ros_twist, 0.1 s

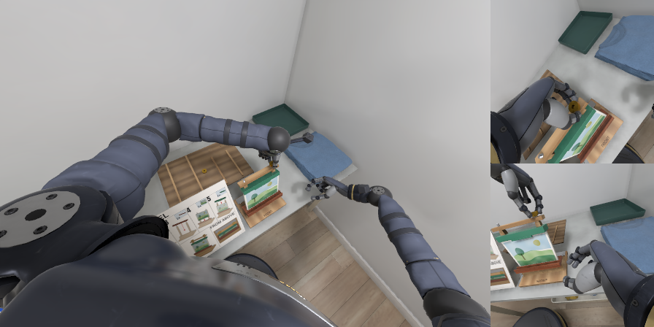R 499 -124 944, -44 62 -64, 82 58 0, 25, tips 16 27 124, 23 68 126, 7 67 125, -10 40 66, -22 39 60. L 517 66 1039, -12 -18 -98, -85 -49 20, 21, tips 16 -30 124, 24 -65 125, 6 -66 125, -10 -41 63, -21 -40 57. Base. Head 22 55. Camera 117 26 1587, 53 22 -82, 38 -93 0

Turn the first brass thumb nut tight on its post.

right_twist: {linear: {x: 0.000, y: 0.000, z: 0.000}, angular: {x: 0.00, y: 0.00, z: 0.00}}
right_gripper: {position: 0.025}
right_thumb: {thumb_x: 0.000, thumb_y: 0.000, thumb_z: 0.000}
right_index: {index_x: 0.000, index_y: 0.000, index_z: 0.000}
right_middle: {middle_x: 0.000, middle_y: 0.000, middle_z: 0.000}
right_ring: {ring_x: 0.000, ring_y: 0.000, ring_z: 0.000}
right_little: {little_x: 0.000, little_y: 0.000, little_z: 0.000}
left_twist: {linear: {x: 0.000, y: 0.000, z: 0.000}, angular: {x: -0.26, y: -0.33, z: -1.93}}
left_gripper: {position: 0.006}
left_thumb: {thumb_x: -0.005, thumb_y: -0.023, thumb_z: -0.009}
left_index: {index_x: 0.000, index_y: 0.000, index_z: 0.000}
left_middle: {middle_x: 0.000, middle_y: 0.000, middle_z: 0.000}
left_ring: {ring_x: 0.000, ring_y: 0.000, ring_z: 0.000}
left_little: {little_x: 0.002, little_y: -0.005, little_z: -0.016}
cmd_vel: {linear: {x: 0.000, y: 0.000}, angular: {z: 0.00}}
head: {pan: 0.00, tilt: 0.00}
